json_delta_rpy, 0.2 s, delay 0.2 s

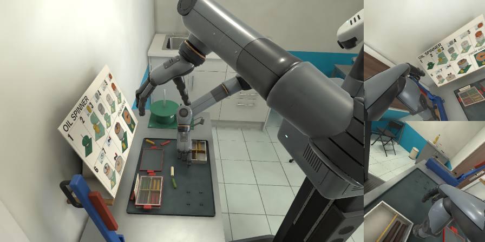R 406 -327 57, 0 3 -100, 19 98 3, 41, tips 17 7 124, 27 85 125, 6 43 75, -13 40 67. L 534 -76 538, 0 0 -100, -100 0 0, 96, tips 17 13 122, 29 -106 123, 6 -107 125, -18 -107 121. Camera 592 439 859, -16 -79 -59, -98 18 3

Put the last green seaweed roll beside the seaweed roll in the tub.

{"right": {"position": {"x": 25.1, "y": 32.1, "z": -0.5}, "rotation": {"roll": 0.0, "pitch": 0.1, "yaw": 2.7}, "grip": 0.43}}
